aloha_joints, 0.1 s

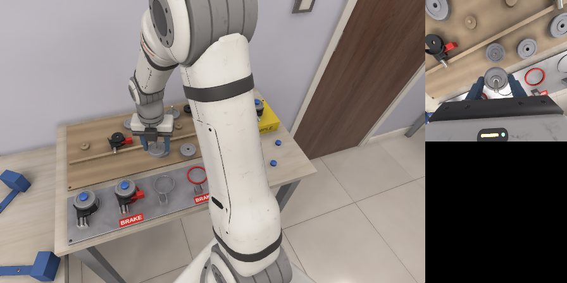R joints 16 23 122 0 36 32, 478 -125 977, 0 0 -100, -74 -67 0, 54. Torso joints 553. Base. Camera 50 155 1594, 39 -52 -76, -74 -66 6
[0.288, 0.393, 2.121, -0.007, 0.628, 0.557, 0.49, 0.553, 0.000, 0.000, 0.000]

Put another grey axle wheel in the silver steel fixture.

[0.255, 0.329, 2.264, -0.003, 0.558, 0.499, 0.40, 0.553, 0.000, 0.000, 0.000]
